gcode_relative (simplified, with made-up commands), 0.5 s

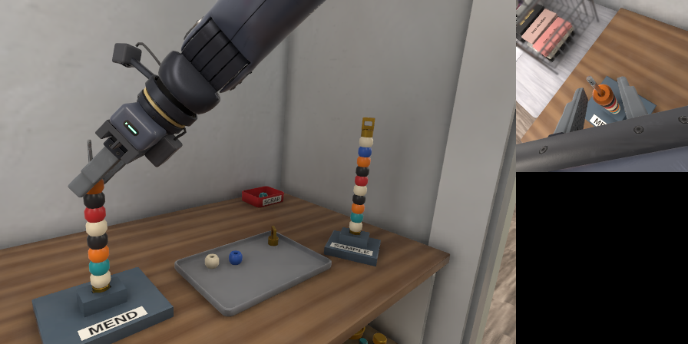R 549 214 196, 42 57 -70, 81 -59 1, 42. Base. Camera 104 268 314, 80 -55 -24, -56 -83 4

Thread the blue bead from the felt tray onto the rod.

G91 G1 X-22.0 Y-44.9 Z-7.3 A0.0 B0.0 C-0.3 S41.9
